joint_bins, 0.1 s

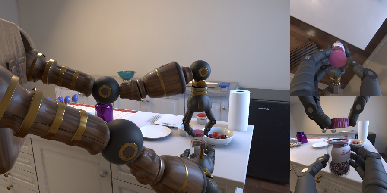R joints 53 -9 1 106 -63 -42, 719 88 104, 40 91 2, 91 -40 0, 47, tips 0 -32 145, 23 33 147, 0 33 146, -23 32 146. L joints 61 -14 42 -7 -104 166, 725 87 193, 0 0 -100, 91 -41 0, 40, tips 0 26 144, 23 -23 146, 0 -32 147, -23 -19 145. Torso joints 903. Camera 284 -649 540, 29 93 -24, 95 -31 -3

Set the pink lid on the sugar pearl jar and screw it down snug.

128 128 128 128 128 128 66 128 128 128 128 128 128 128 128 128 128 128 128 129 128 126 128 129 129 51 128 128 128 128 128 128 128 128 128 128 128 128 128
